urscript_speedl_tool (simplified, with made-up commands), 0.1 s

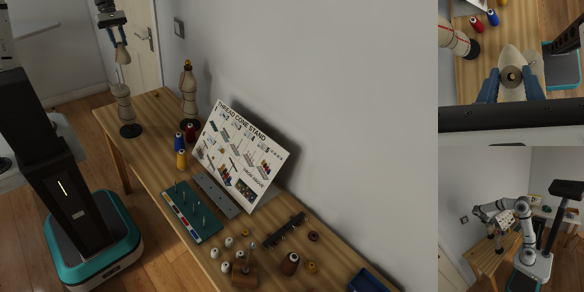R -398 474 1104, 30 87 -39, -80 0 -60, 32. Base. Camera 919, 3 69 72, 100 -5 0

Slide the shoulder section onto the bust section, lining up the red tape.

speedl(in_tool([0.019, 0.045, 0.012, 0.00, 0.00, 0.00]), a=5)
rq_move(187)
set_base([0.000, 0.000, 0.00])
